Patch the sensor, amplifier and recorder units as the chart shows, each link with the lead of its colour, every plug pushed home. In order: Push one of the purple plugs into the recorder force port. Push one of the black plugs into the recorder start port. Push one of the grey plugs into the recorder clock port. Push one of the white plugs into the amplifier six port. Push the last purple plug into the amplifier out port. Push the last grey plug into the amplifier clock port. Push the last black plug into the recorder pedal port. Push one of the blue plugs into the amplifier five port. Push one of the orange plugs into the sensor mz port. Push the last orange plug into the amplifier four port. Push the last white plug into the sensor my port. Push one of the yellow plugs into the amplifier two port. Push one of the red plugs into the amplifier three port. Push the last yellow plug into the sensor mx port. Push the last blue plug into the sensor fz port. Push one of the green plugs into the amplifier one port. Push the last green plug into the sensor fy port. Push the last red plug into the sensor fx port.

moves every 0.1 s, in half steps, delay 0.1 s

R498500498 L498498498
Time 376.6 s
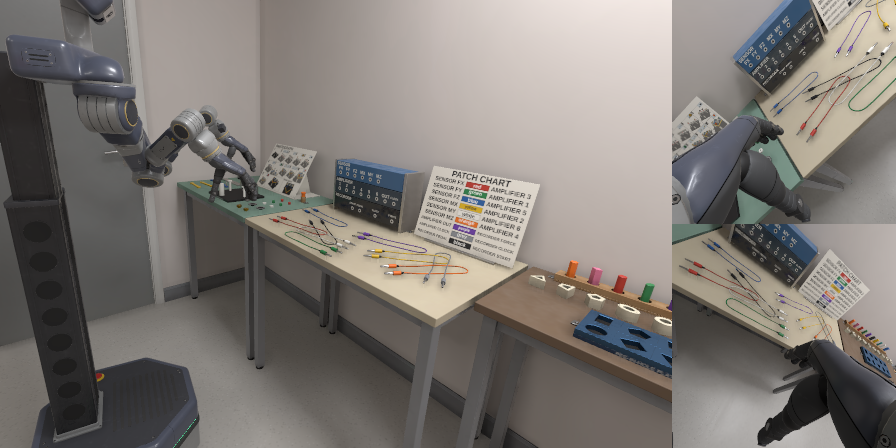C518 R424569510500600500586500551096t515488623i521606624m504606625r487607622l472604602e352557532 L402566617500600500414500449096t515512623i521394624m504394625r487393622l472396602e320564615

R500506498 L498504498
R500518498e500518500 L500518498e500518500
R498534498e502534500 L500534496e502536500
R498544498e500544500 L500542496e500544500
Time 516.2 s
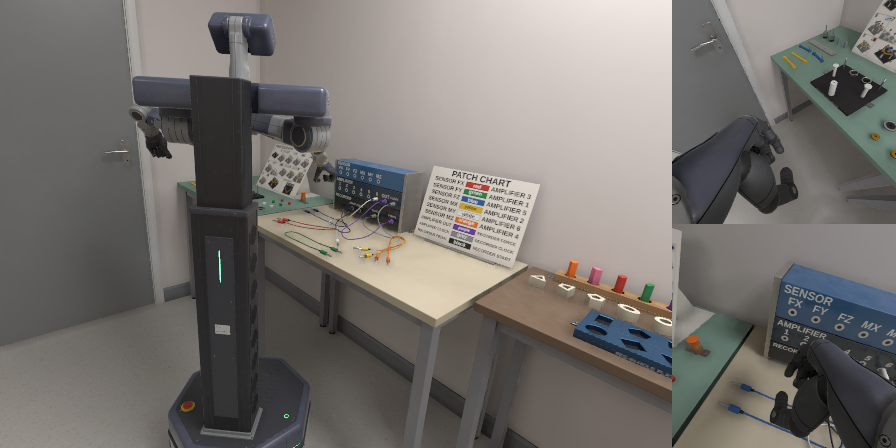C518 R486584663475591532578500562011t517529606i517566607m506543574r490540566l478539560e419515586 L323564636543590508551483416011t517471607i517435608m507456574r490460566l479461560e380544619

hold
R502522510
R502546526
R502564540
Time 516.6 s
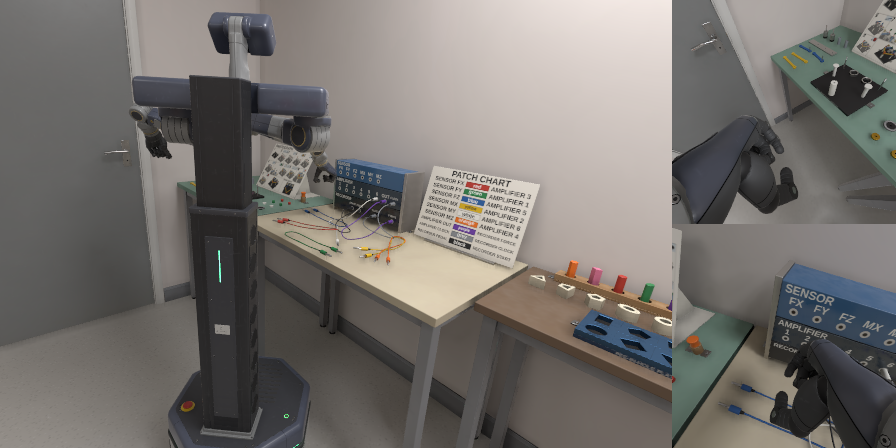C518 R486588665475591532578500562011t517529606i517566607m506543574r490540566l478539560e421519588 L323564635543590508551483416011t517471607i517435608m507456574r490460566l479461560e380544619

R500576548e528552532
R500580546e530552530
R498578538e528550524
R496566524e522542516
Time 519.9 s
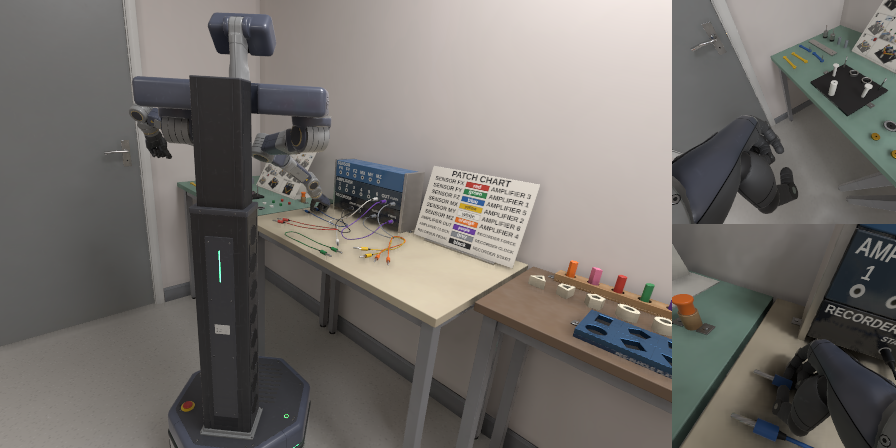C518 R481623683475591532578500562000t518536605i518559607m506545563r490541557l479541552e431539597 L323564636543590507551483416011t517471607i517435608m507456574r490460566l479461560e380544619

R502416490500504500500t501508495i502491495r500501498e484426500
R506428468502516498500r500501499l500501499e478426490
R512448448502528496500t501511494i502489494r500502499e474426480 Le502502500
R510468440502532496500t501509495i502491495e472446472 Le502504500
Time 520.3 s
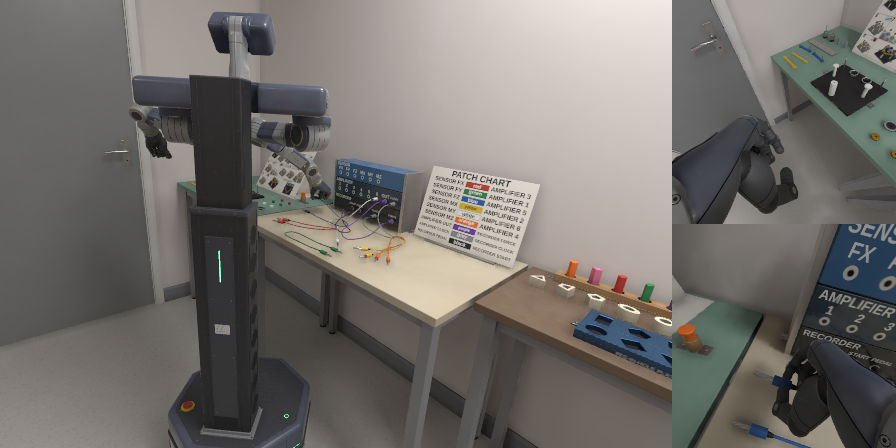C518 R482608677480591536585498552001t518536605i518558607m506545562r490543555l478542550e426523594 L323564636543590508551483416011t517471607i517435608m507456574r490460566l479461560e380544619

R508478442502532496500t501512494i502489494m500500501e460496458
R512482444502534494500t502514492i503486492e452546440
R518482444502536494500t502516491i503485491r500500501e456572434
R524482448502536494500t503518489i504483489
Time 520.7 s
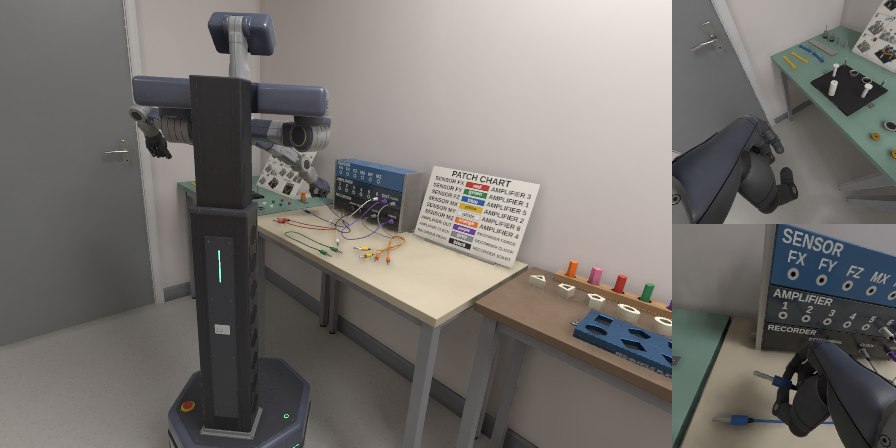C518 R485603665494591541596494529001t518536605i518558607m506545563r490544555l478542550e416528581 L323564636543590508551483416011t517471607i517435608m507456574r490460566l479461560e380545619

R528480454502536494500t503519488i504482489
R532482458502536494500t503520487i504481488
R536482462500534494500
R542482468500534494500e506526498
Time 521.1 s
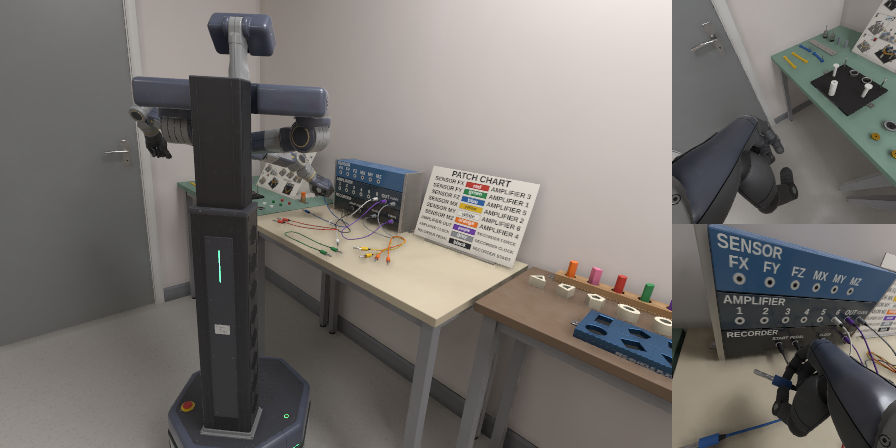C518 R492599656509591541599489502001t518536605i519558607m506545563r490544556l478542550e413540573 L323564636543590508551483416011t517471607i517435608m507456574r490460566l479461560e380545619

R546484470500536494500t502518490i504484490r500500499e512522510
R546484472498536494500t501513493i502487493m500500499e514518516
R544482472498534494500t501509496i502491496
R544482470498534494500
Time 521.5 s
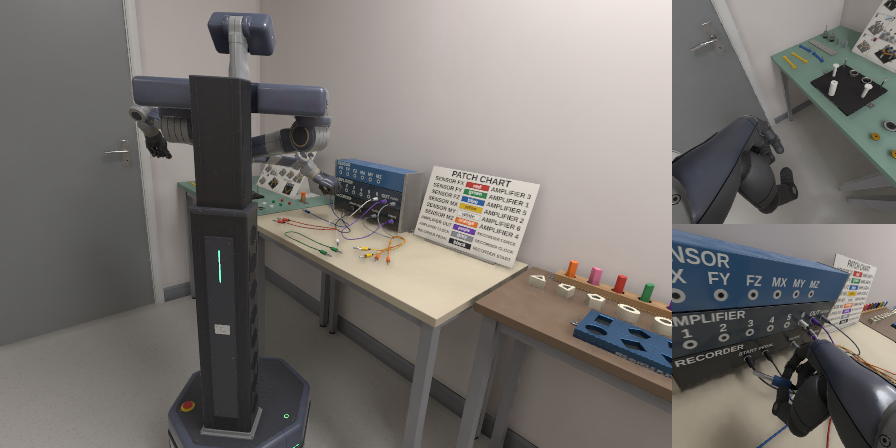C518 R502595649525590536596484476001t518535606i523558607m506545562r490543555l478542550e416544575 L323564636543590508551483416011t517471607i517435608m507456574r490460566l479461560e380544619

R544484468498534496500
R540484468498534496500
R538482466498536494500e518500530
R538482466498536494500
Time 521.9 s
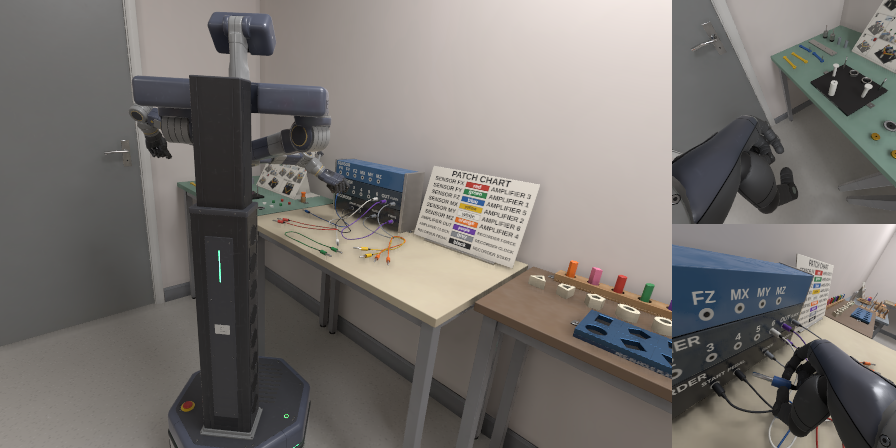C518 R512591642537589526585479451002t518535606i519558608m506545562r490543555l478542550e420545581 L323564636543590508551483416011t517471607i517435608m507456574r490460566l479461560e380544619

R540484466496534496500
R544492470496534496500
R548502474496534496500e540502546
R552526498496524498500
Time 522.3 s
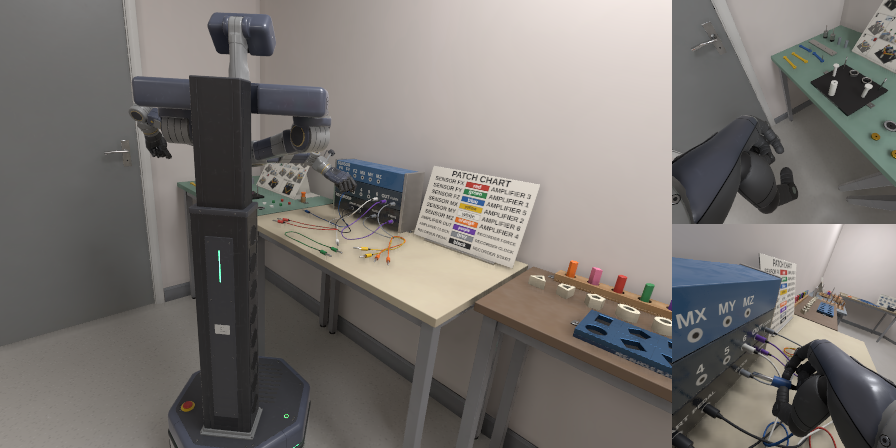C518 R521589635545588512568475431002t518535606i519558607m506545562r490543555l478542550e426546589 L323564636543590508551483416011t517471607i517435608m507456574r490460566l479461560e380544619

R554548524498512498500
R550542532t502511494m500500501
R540522530t502513492i501488493
R522508518t502516491i502486492
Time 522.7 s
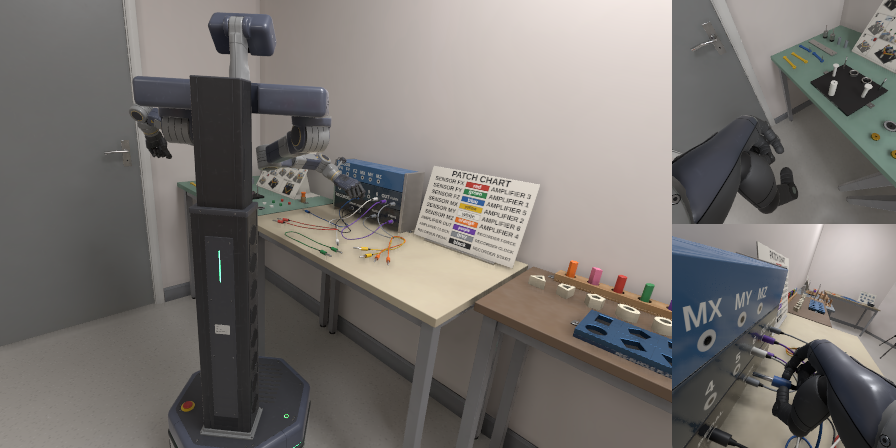C518 R532598641547588509564474428001t518535606i518558607m506545562r490543555l478542550e438550598 L324564636543590508551483416011t517471607i517435608m507456574r490460566l479461560e380544619

R508502504t502513493i503488494
Rt502510495i502491495
Rt501510495i500491495
hold
